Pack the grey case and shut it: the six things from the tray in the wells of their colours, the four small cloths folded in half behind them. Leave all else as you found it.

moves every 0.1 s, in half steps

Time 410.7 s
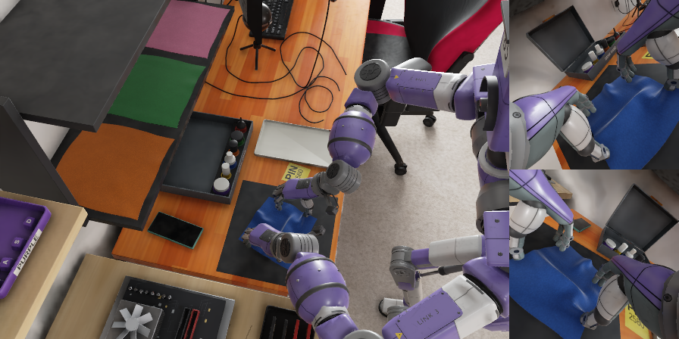C555 R521775408496600499405497532059t515510624i521583625m504585625r488589622e574711469 L502775378500600504573503432066t515494625i521413626m504413625r487413621e545707291

Ri500497500m500495500r500496500 Lt500496500i500503500m500501500r500506500
Rt500504500i500498500m500500501r500494500 Lt501483498i500509499m500505499r500503500
Rt500511499i500493499m500497500r500494500 Lt500498500i500502500m500502500
Rt500501500i500499500m500499500r500496500 Lt500491499i500507499m500505499
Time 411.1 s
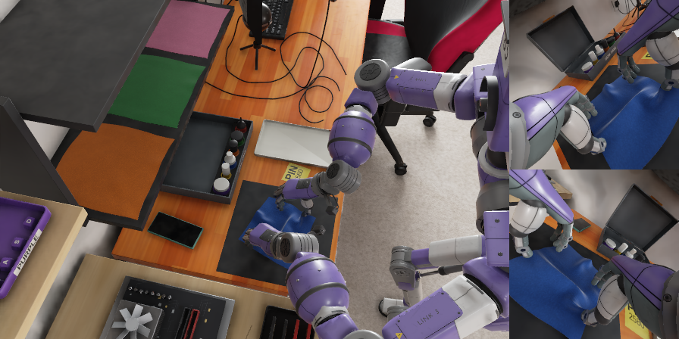C555 R521775408496600499405497532050t515515624i521579625m504582625r488580622e574711469 L502775378500600504573503432045t516481624i521422625m504420625r487419621e545706291

Rt500498500i500501500m500498500r500501500 Lt499506500i500497500m500500501
R500498500 Li500498500
hold
hold
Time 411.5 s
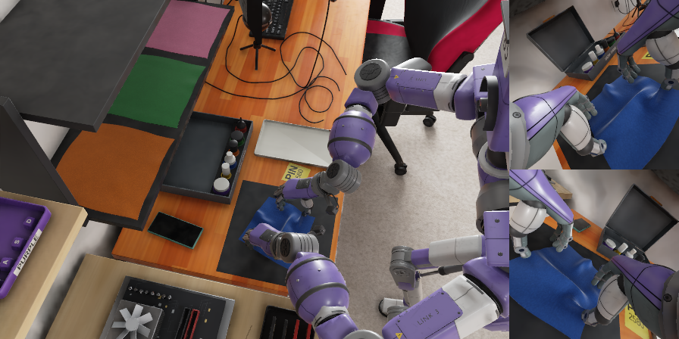C555 R521775408496600499405497532051t515513624i521580625m504580625r488581622e574711469 L502775378500600504573503432052t515486624i521420625m504419626r487419621e545706291

hold
hold
hold
R500498500 L500498500
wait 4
R500498500 L500498500
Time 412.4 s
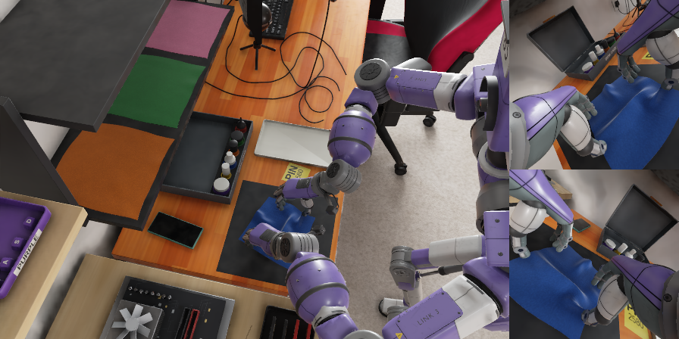C555 R521775408496600499405497532052t515513624i521580625m504580625r488581622e574711469 L502775378500600504573503432052t515487624i521420625m504419626r487419621e545706291

hold
hold
hold
R500504500 L499504502
R500508500 L500508500
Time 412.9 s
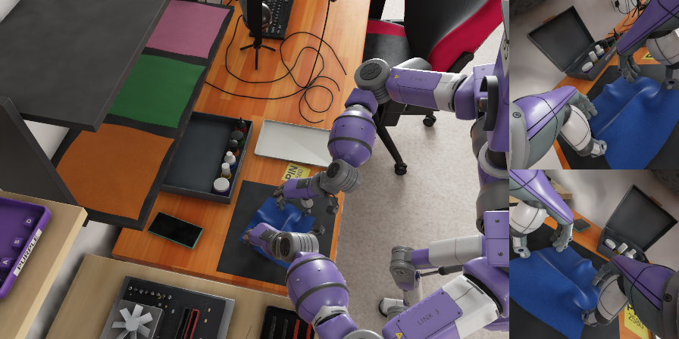C555 R521775408496600499405497532052t515513624i521580625m504580625r488581622e574711469 L502775378500600504573503432052t515487624i521420625m504419626r487419621e545706291

R500510500 L502510501
R500510500 L500510500
R500508500 L500508500
R500506500 L500506500
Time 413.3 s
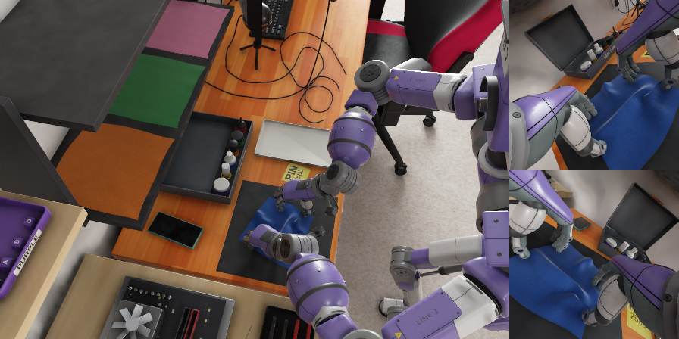C555 R521777408496600499405497532052t515513624i521580625m504580625r488581622e575712469 L503777378500600504573503432052t515487624i521420625m504419626r487419621e545707291

R500506500 L500504500
L500504500
R500506500 Lt500500501
L498506499t501500501
Rt500500501
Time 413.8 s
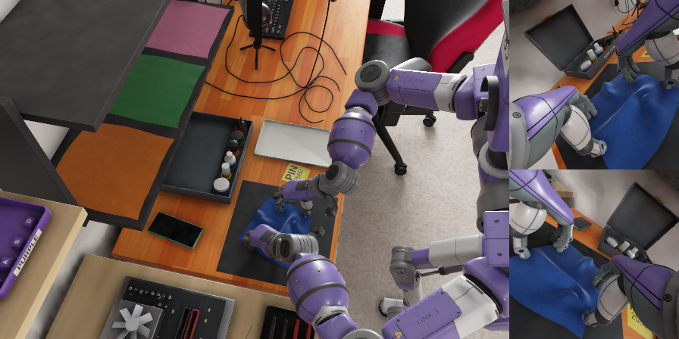C555 R521777408496600499405497532052t515513624i521580625m504580625r488581622e575712468 L502777378500600504573503432052t515487624i521420625m504420626r487419621e545708292

hold
R502506501
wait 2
Rt501502500i500498500m500498500r500497500 Lt500497500i500502500m500503500r500503500
Rt501505500i500497500r500494500 Lt501492499i500504500m500503499r500507500
Rt500502500i500498500r500498500 Lt501484498i500509499m500505499
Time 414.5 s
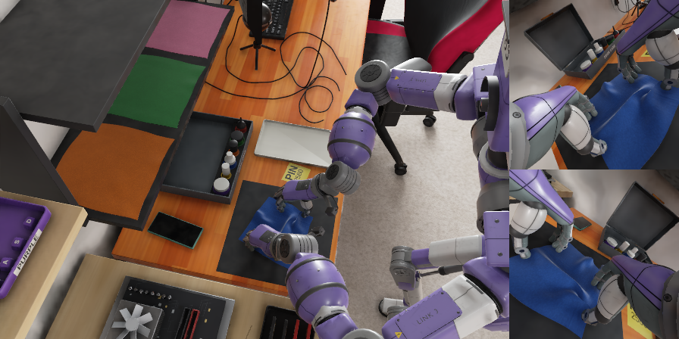C555 R521777408497600498405497532049t515515625i521578625m504579625r488577622e575712469 L503777378500600504573503432049t515486624i521423625m504422625r487423622e545708292

R500508500t501506500i500497500m500498500r500495500 Lt502477496i500511498m500506498r500505500
R500508500499502502500t500501500i501500500m500499500r500502500 Lt501481497i500508499m500505499r500503500
R499508502r500498500 Lt501486497i500506499m500506499r500505500
Rt501507499i500497500m500498500r500496500 Lt500497500i500503500m500504500r500506500
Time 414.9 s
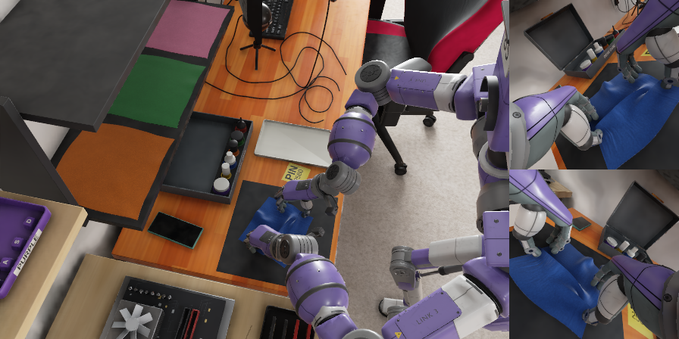C555 R521777408496600498406497533048t514514624i521577625m504577625r488576622e575712469 L502778378500600504573503432021t516467621i521433624m504428624r488429622e545708292

R499508502502500501500t501503500i500498500r500499500 L500502500t500502502i500501501m500503501r500506500
Rt501507500i500497500r500497500 Lt499505502i500499501m500502501r500504500
Rt502515498i500494499m500496499r500497500 Lm500503501r500504500
Rt502520497i499491499m500495499 Lr500503500
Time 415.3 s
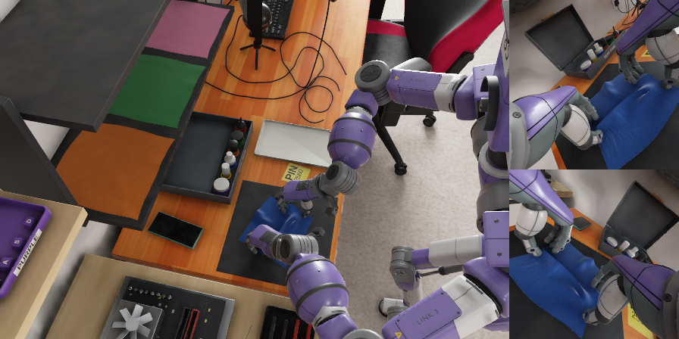C555 R521777407497600498406498533041t514516624i521571625m504574625r488572622e575712469 L502777378499600504573504432023t516469623i521433625m504430625r488435622e545708292

Rt503529493i499487497m500492498r500497500 Lt500504501
Rt503527493i500489497m500493498r500497500 Lt500506501i500498501m500501500r500497500
Rt501513497i500494499m500494499r500495500 Lt500508501i500495501m500498500r500492500
Rt500498502i500500501m500496501r500494500 Lt499509501m500497500r500491500
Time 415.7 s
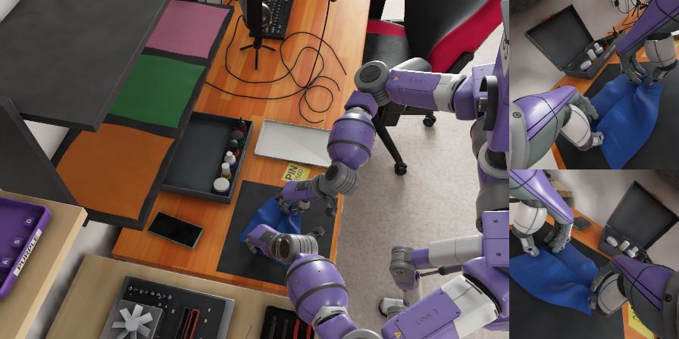C555 R521778408496600498406497533008t517541619i521561623m504568623r488567622e575712468 L502777378499600504573504432027t515472623i521430625m504430625r488431622e545708292

Rt499492504i500502502 Lt499509501i500496500
R503502499t499492503r500495500 Lt500510501i500498500m500497500
Rt499494502m500497500 Lt500510502
Rt500496501r500497500 Lt500510502
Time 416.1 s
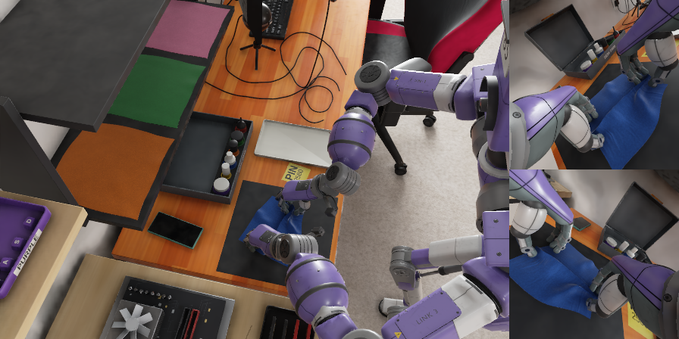C555 R521777408496600499406496533015t516534622i521562624m504567625r488561622e575712468 L502777378499600504573503432034t515476624i521427626m504427625r488427622e545708292

Rt500496501i500501500m500497500 Lt500505502i500502500m500502501r500502500
Rt500495502i500503501m500499501r499501500 Lt500497500i500504499m500501500r500506500
Rt499492502i500505501m500502501r499507500 Lt501489498i500508499m500504499r500506500
Rt499490502i500507501m500503500r500510500 Lt501486496i500509498m500505498r500506500
Rt499490501m500504500 Lt501490498i500505499m500504499
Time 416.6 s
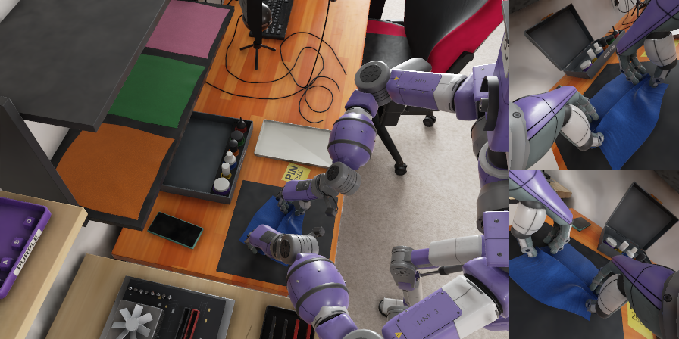C555 R521777408496600499406496533020t515532623i521567625m504568625r487567622e575712468 L503777378500600504573503432023t515471623i521435624m504430624r488433622e545708291

Rt499488501 Lt500496499i500501500r500503500
Rt499487501m500503500 Lt500503501i500498501
Rt499487502 Lt500504501m500500501r500502500
Rt500494502i500497500m500499501r500498499 Lt500504502
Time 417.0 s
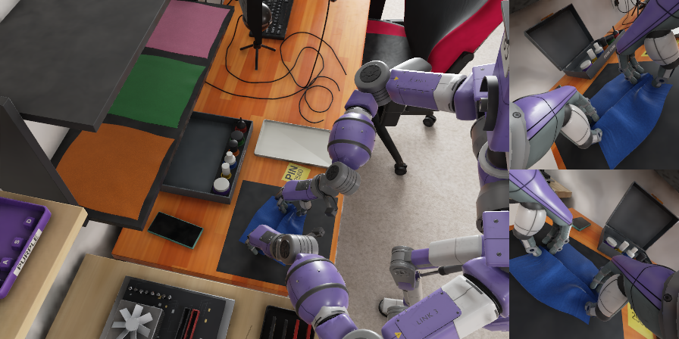C555 R521777408496600498406496533028t515527623i521570625m504571625r488571622e575712468 L502778378499600504573503432017t516466622i521436624m504432624r488436622e545708292

Rt500502500i500496499m500498500r500494499 Lt500505502i500498501r500499500
Rt501512498i500492498m500496499 Lt499506502i500497501r500497500
Rt502520495i500488497m500493498r500495500 Lt499508502r500496500
Rt502516495i500492498m500494498 Lt499508501i500498500r500497500
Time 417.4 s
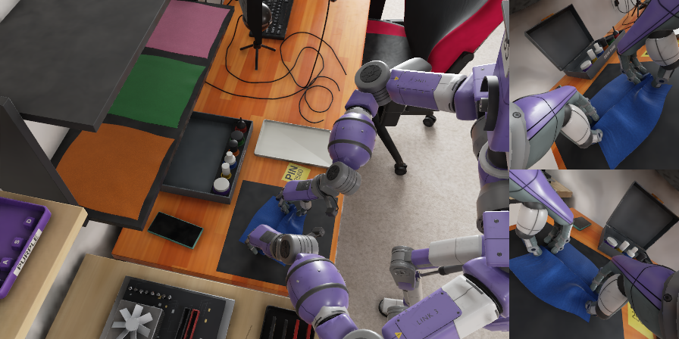C555 R521777408496600498406497533016t515534622i521562624m504568624r488565621e575712469 L502777378499600504573503432019t515467623i521434625m504432625r488434622e545708292

Rt501509497m500496499r500497500 Lt499509501i500498500m500500501r500498500
Rt500498501i500500501m500497500r500497500 Lt499510501i500498500
Rt499495502i500502501m500499501 Lt499510502i500499500m500499501
Rt499494503r500498500 Lt500510502
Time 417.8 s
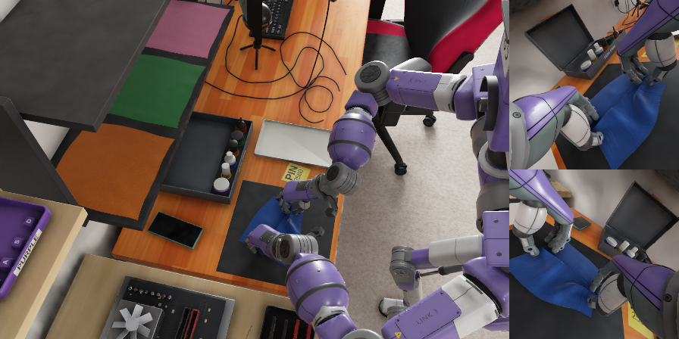C555 R521778408496600499406496533009t516539621i521560624m504565624r488561621e575712468 L502777378499600504573503432025t515472624i521432625m504433625r487432622e545708292

Rt499494502i500502501r500498500
Rt499495502i500502501
Lt500510501i500499500m501497500r500498500
R504502497499500497500t499493502i500502501m500501501r500502500 L504504497498500499500t500511501
R506500497t499491502i500504501r500505500 L505504496t500512501i500498500m500496500r500497500
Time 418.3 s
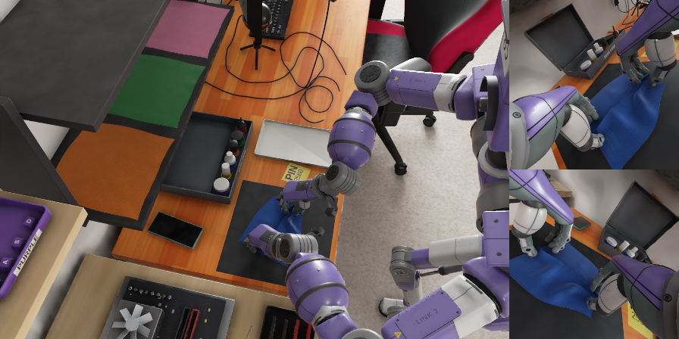C555 R521777408496600498406497533014t515536623i521563625m504566625r488561621e575712468 L502777378500600504573503432030t515476624i521431625m505430625r487430622e545708292

R508502498t499486502i500509501m500506501r500511500 L505504496t500511501m500498500
R508502498t500492501i500503500m500501500r500505500 Lt500511501i500497500m499498500r500498500
R508502498t500487501i500506500m500506500r500508500 L503504495
R508504498t500491501i500500499m500501500r500501500 L503504495t501511501i500497500m500498500r500498500
